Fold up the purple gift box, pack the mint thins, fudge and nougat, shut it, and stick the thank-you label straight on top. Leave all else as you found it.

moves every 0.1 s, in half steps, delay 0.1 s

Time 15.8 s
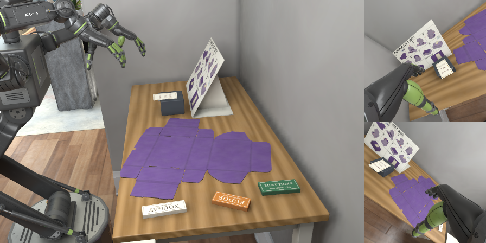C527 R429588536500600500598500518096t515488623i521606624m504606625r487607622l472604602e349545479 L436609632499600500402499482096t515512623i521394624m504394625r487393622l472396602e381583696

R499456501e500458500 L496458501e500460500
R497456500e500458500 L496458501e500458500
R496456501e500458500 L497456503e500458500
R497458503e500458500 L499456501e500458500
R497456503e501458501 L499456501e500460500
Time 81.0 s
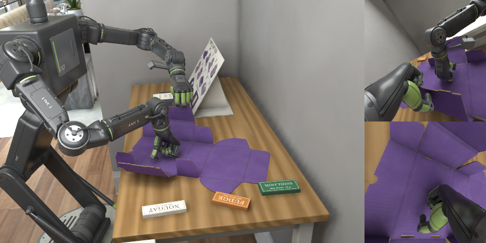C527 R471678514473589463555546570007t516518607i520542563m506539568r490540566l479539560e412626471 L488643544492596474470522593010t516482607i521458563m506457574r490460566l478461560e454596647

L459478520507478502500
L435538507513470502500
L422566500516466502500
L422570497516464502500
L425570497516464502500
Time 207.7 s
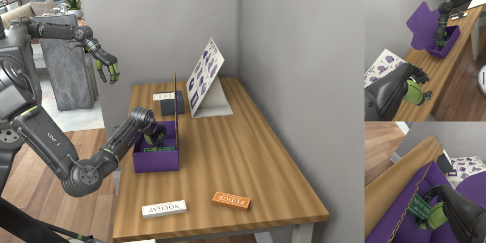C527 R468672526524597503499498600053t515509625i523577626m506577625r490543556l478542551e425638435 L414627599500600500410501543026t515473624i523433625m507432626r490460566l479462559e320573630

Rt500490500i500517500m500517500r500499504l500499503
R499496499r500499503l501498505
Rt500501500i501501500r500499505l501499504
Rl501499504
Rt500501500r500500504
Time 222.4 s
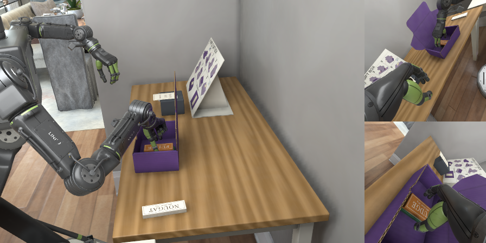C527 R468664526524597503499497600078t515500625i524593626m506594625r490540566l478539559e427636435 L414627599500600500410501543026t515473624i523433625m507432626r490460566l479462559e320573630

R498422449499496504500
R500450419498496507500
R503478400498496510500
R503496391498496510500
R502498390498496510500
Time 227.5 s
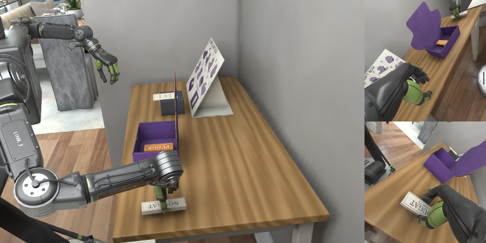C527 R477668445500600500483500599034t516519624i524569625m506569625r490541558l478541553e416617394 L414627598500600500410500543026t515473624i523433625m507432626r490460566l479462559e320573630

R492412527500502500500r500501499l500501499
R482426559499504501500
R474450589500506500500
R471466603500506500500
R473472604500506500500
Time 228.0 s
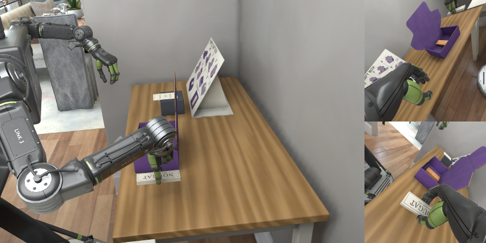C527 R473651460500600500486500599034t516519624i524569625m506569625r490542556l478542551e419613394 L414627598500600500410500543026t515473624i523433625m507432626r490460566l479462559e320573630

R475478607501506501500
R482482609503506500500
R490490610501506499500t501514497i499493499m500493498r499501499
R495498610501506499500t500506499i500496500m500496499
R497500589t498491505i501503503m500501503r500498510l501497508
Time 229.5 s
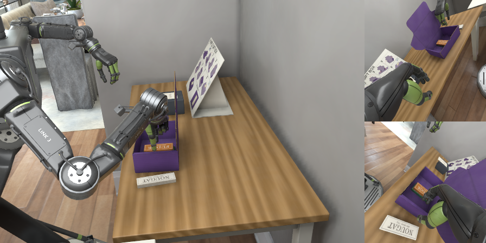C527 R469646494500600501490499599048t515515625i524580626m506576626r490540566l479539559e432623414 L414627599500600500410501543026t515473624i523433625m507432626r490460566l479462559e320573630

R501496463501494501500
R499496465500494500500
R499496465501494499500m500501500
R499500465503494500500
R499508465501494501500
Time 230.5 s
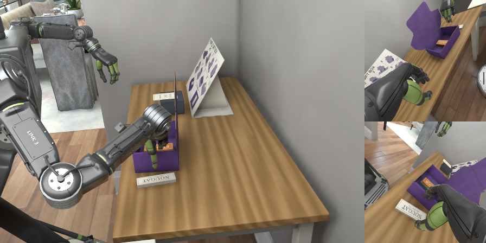C527 R469652479499600504481496598066t515506625i524587625m506588625r490540566l479539559e425620404 L414627598500600500410500543026t515473624i523433625m507432626r490460566l479462559e320573630

R499520499
R499518499
R499514499
R497512500
hold
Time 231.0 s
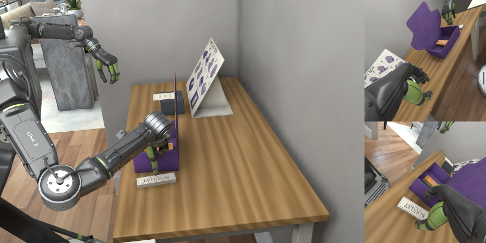C527 R469657479499600504481496598066t515506625i524587625m506588625r490540566l479539559e424622404 L414627598500600500410500543026t515473624i523433625m507432626r490460566l479462559e320573630

R499502499
hold
hold
R497522500500498500500
R497546500
R497554500500498500500
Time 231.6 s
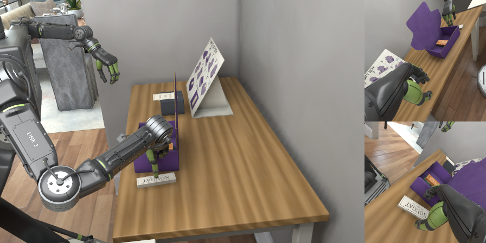C527 R469661479499600503481496598066t515506625i524587625m506588625r490540566l479539559e423623405 L414627598500600500410500543026t515473624i523433625m507432626r490460566l479462559e320573630

R499546499
R499536499
R497526497
R499516499
R499508499
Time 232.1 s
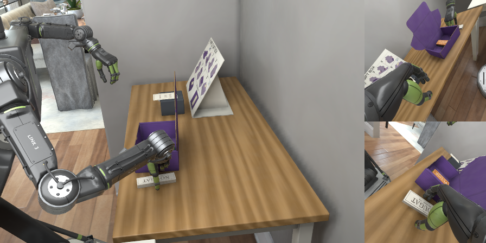C527 R469672479499600504480496598066t515506625i524587625m506587625r490540566l479539559e421626406 L414627598500600500410500543026t515473624i523433625m507432626r490460566l479462559e320573630

hold
R499500499
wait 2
Rt500503500i500494500m500495500
hold
Rm500495500
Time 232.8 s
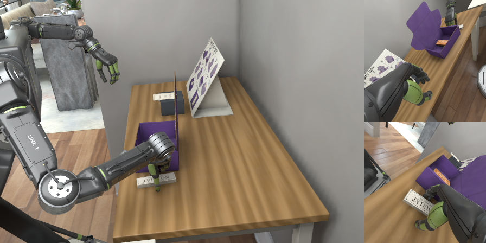C527 R469673479499600503480496598064t515506625i524586625m506586625r490540566l479539559e421627407 L414627598500600500410500543026t515473624i523433625m507432626r490460566l479462559e320573630

Rt500503500i500495500m500495500
Ri500495500m500495500
Rt500503500i500495500m500495500
Rt500503500i500495500m500495500
Rt500504500i500495500m500495500
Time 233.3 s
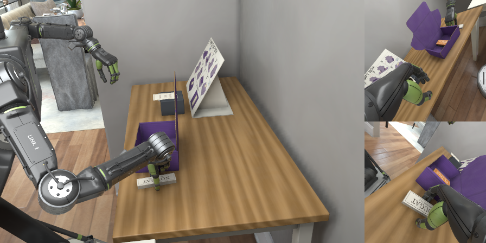C527 R469673479499600503480496598052t515511625i524578625m506578626r490540566l479539559e421627407 L414627598500600500410500543026t515473624i523433625m507432626r490460566l479462559e320573630

Rt500504500i500495500m500495500
Rt500504500i500495500m500495500
Rt500505500i500495500m500494500
Rt500505500i500495500m500494500
Rt500506500i500495500m500494500
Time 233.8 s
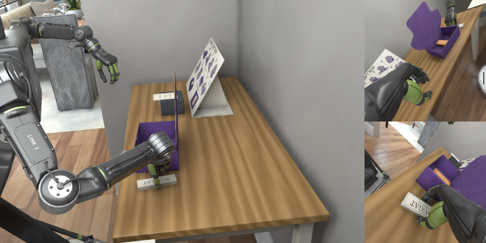C527 R469673479499600503480496598039t515516625i524570625m506571626r490540566l479539559e421627407 L414627598500600500410500543026t515473624i523433625m507432626r490460566l479462559e320573630

Rt500506499i499498500m500497499
Rt501516497i499494498m500494497r500500498l500500498
Rt502525494i498490497m500490495r500500497
Rt502526493i499489496m500488495l501500497
Rt502526493i498487496m500486495r500500497
Rr500500497l501501497
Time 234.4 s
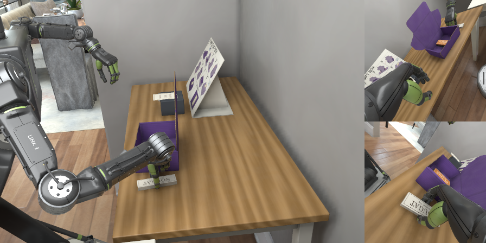C527 R469673479499600503480496598034t515519624i524569625m507569625r490540563l479539557e421627407 L414627598500600500410500543026t515473624i523433625m507432626r490460566l479462559e320573630

hold
Ri499487497r500500497l500500498
Rl500500498
Rr500501497l500500498
hold
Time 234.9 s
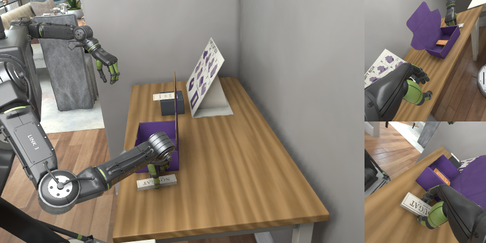C527 R469673479499600503480496598034t515519624i524568625m507568625r490540559l479540553e421627407 L414627598500600500410500543026t515473624i523433625m507432626r490460566l479462559e320573630

hold
Rr500501498l500501499
hold
hold
Rr499501499l500501499
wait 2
R499490499
R499480499
R499466499
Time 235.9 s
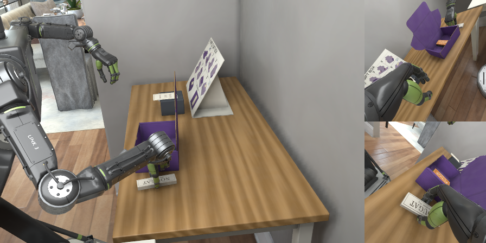C527 R469672479499600503480496598034t515519624i524568625m507568625r490542556l478542551e421627407 L414627598500600500410500543026t515473624i523433625m507432626r490460566l479462559e320573630

R499452499
R500426497
R499404499500502500500
R497408514500506500500
R497428537497510500500
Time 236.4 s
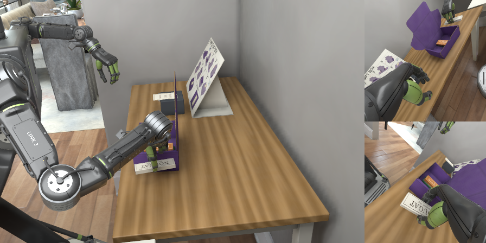C527 R469654479500600503481497598034t515519624i524568625m507568625r490542556l478542551e424622404 L414627598500600500410500543026t515473624i523433625m507432626r490460566l479462559e320573630

R497460569497510500500
R497486595499510499500
R497498609499510499500
R497498609499510499500
R495498607499510499500
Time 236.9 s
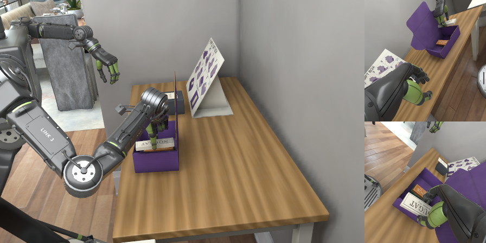C527 R469647502500600501490499600034t515519624i524568625m507568625r490542556l478542551e433624417 L414627598500600500410500543026t515473624i523433625m507432626r490460566l479462559e320573630

R497500603500510500500
R498500588500508500500
R499498565499506499500
R498498532
R497498508501502499500
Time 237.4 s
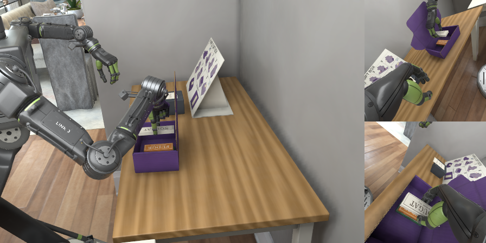C527 R468647525500600499498501600034t515519624i524568625m507568625r490542556l478542551e440626438 L414627599500600500410501543026t515473624i523433625m507432626r490460566l479462559e320573630

R497498497
hold
hold
hold
hold
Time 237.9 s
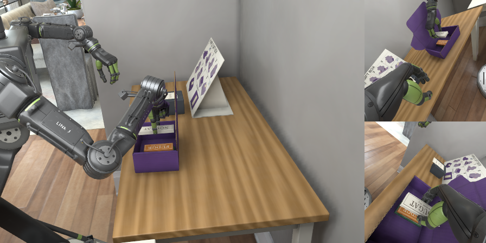C527 R468648525500600500498500600034t515519624i524568625m507568625r490542556l478542551e440626439 L414627598500600500410501543026t515473624i523433625m507432626r490460566l479462559e320573630

R500500497
hold
hold
hold
R500524497
R501552499
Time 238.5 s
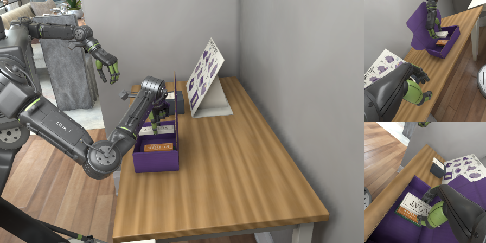C527 R468648525500600500498500600034t515519624i524568625m507568625r490542556l478542551e439626439 L414627599500600500410501543026t515473624i523433625m507432626r490460566l479462559e320573630

R499562499
R499554499
R497542497
R499532496
R500518497
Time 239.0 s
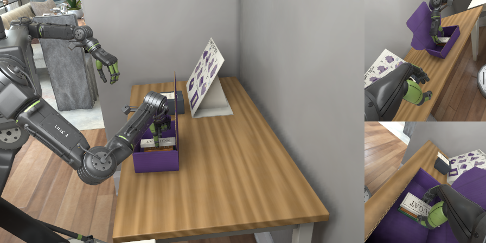C527 R469662525500600500498500600034t515519624i524568625m507568625r490542556l478542551e435631438 L414627599500600500410500543026t515473624i523433625m507432626r490460566l479462559e320573630

hold
hold
hold
hold
Rt502520496i499491498m498490497 L523510469499494496500
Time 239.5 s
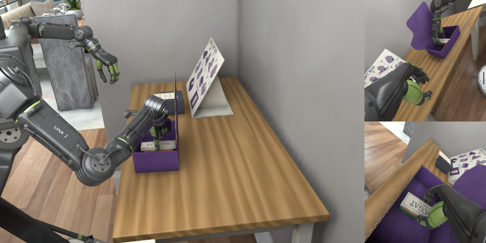C527 R469664525500600500498500600034t515519624i524568625m507568625r490542556l478542551e434631438 L414627599500600500410501543026t515473624i523433625m507432626r490460566l479462559e320573630

Rt501507499i500497499m499497499 L548524440497486491500
Rt500499500i500501500m500501500 L559532426497484491500
R500496497t500497500i500503500m501503500 L561530428499482490500
R499490496t500495500i500505500m501505500 L559530426497482489500
R497478497t500488500i500517500m500517500r500500503l500499504 L558528427497484489500
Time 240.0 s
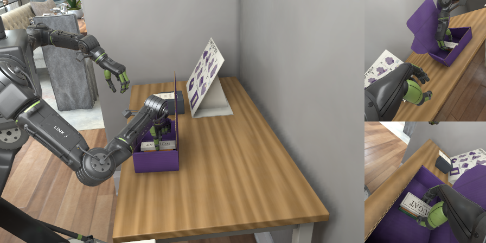C527 R469664525500600500498500600039t516516625i524571625m507571625r490542556l478542551e434631438 L427634583507600498405507531026t515473624i523433625m507432626r490460566l479462559e334580633

R499442499501498499500t500492500i500513500m500514500r500499503l500499503 L556530429497484489500
R500412500501498496500t499496500m499509500r500498507l501498506 L556530429497482489500
R503406500500498486500t500501500r500500504l500499503 L558530427499482490500
R504420501499496476500i499500500r500499503l500500503e521478507 L556528432499484490500e590562463
R506436500499494467500t500501500r500500502l500500502 L546522444497488491500
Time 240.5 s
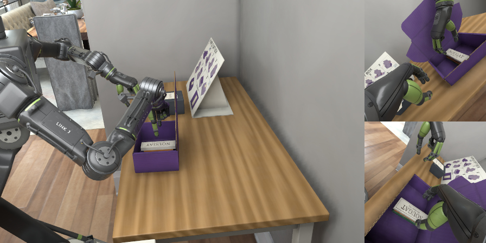C527 R470647526508600500497500600061t515508625i524584625m506585626r490541562l478540556e439627438 L444643564516599498403517516026t515473624i523433625m507432626r490460566l479462559e359597629

R506446500499492465500r500500502 L533516457499490493500
R504452501499492465500r500500502 L516508476
R506452503499492465500r500500502l501500501
R506454503499492465500
R507454502501494463500
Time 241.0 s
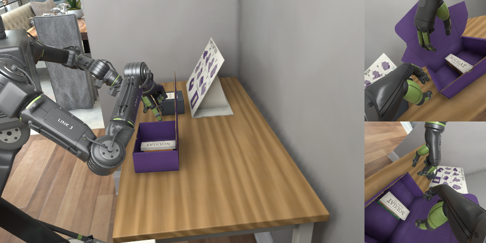C527 R473632526539592501490503599060t515509625i523584625m506585626r490541565l478540559e443622438 L450646557520598498403521510026t515473624i523433625m507432626r490460566l479462559e370605623

R507456502501494463500l500499501
R507456502499492465500
R507456502499492465500
R508456500499492465500
R508454500499494465500
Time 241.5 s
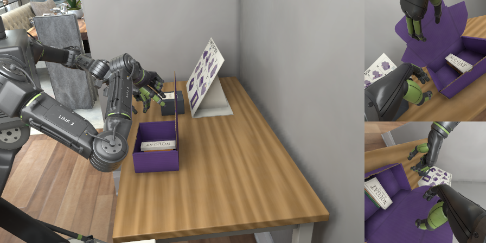C527 R476620527567574505485507599060t515509625i523584625m506585626r490541565l478539560e445619437 L450646557520598498403521510026t515473624i523433625m507432626r490460566l479462559e370605623

R507456502499494465500
R507456502501492463500
R508458500501492463500
R508458500499492465500
R508456500499494465500
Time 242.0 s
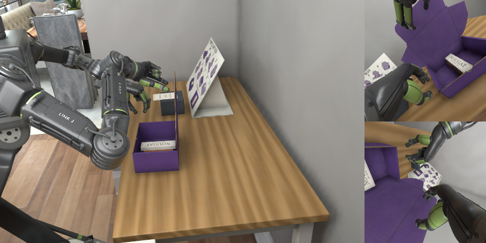C527 R480608528587548509482513598060t515509625i523584625m506585626r490541565l478539560e447616435 L450646557520598498403521510026t515473624i523433625m507432626r490460566l479462559e370605623

R508456500501494463500
R510458502499492462500
R511458500498492463500
R511458500499492465500
R510460499501494466500
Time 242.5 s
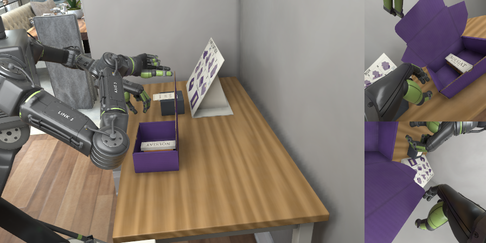C527 R483595529598516515482520596060t515509625i523584625m506585626r490541565l478539560e448613432 L450646557520598498403521510026t515473624i523433625m507432626r490460566l479462559e370605623

R508462500501494469500
R508466500501494472500
R508470500500494475500
R504482499499496484500
hold
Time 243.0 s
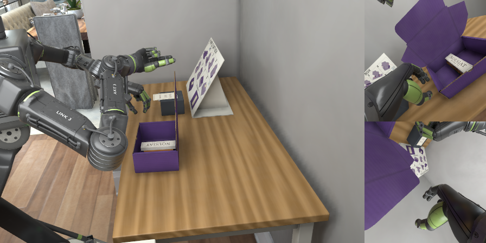C527 R486586529597490521482524595060t515509625i523584625m506585626r490541565l478539560e447612429 L450646557520598498403521510026t515473624i523433625m507432626r490460566l479462559e370605623

hold
R497498500
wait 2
B499502496
B496508483
B492517465
B488526449
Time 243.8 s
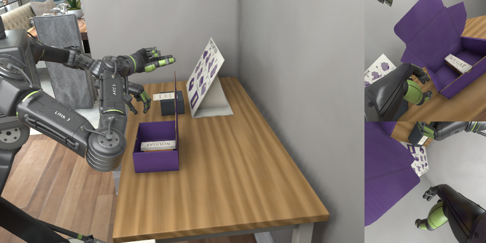C527 R486586527598490519484525596060t515509625i523584625m506585626r490541566l478539560e445611427 L451646556520598498403520512026t515473624i523433625m507432626r490460566l479462559e371605623

L493498504 B486531440
B486533436
B487532438
B488527446
B491519460
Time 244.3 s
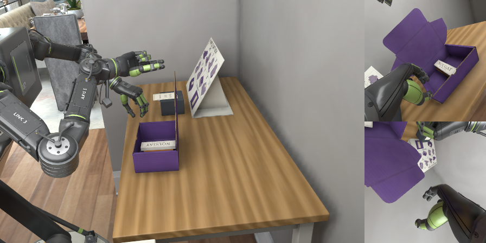C527 R477585512599489498505525597060t515509625i523584625m506585626r490541565l478539560e417611423 L448646548520598493408521532026t515473624i523433625m507432626r490460566l479462559e386606630

B495511478
hold
hold
hold
hold
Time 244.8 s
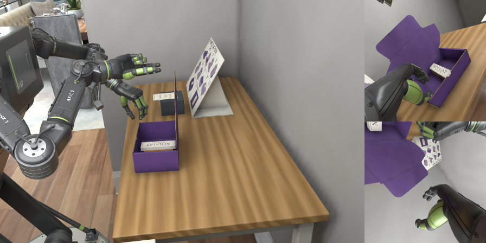C527 R474586507599490490513525596060t515509625i523584625m506585626r490541566l478539560e406611422 L448646544519598492410520539026t515473624i523433625m507432626r490460566l479462559e392606631

hold
Li500499500
Lt515495500i501487501m500495501r500500502
Lt539477493i503461497m500472504r499500519l500500505
Lt550458478i503438483m499441496r496477546l496492530
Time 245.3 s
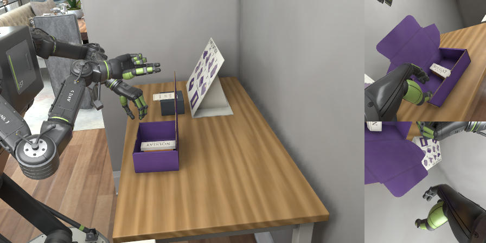C527 R474586507599489490512525596060t515509625i523584625m506585626r490541566l478539560e406611422 L448646544519598492410521539027t518473624i524430626m507432626r490460566l479462559e392606631

R499498499 Lt537443462i502442474m498428480r492427548l487458544
Lt503441455i500463475m498449478r493399514l478424525
Lt491462469r496419486l483429500
Lt492485488i500497497m499490491r500472486l493463489
Lt498500501i501504505m499503503r501497497l499489492
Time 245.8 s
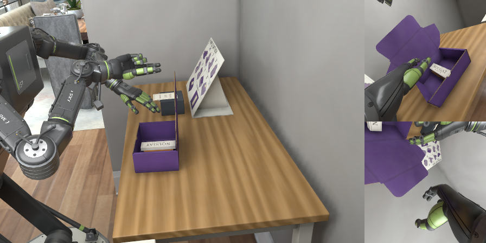C527 R474586507599490490512525596060t515509625i523584625m506585626r490541566l478539560e406611422 L448646544519598492410521539030t563402578i526360600m505354609r482366608l459394599e392606631

Lt496508511i502510510m500550520r502528516l500505503
Lt487514516i502522517m501599500r505577507l508542512
Lt478518515i502524516m501597458r507597467l518574490
Lt477514508i501519511m500557441r505570443l518568460
Lm500515460r502524448l516533452
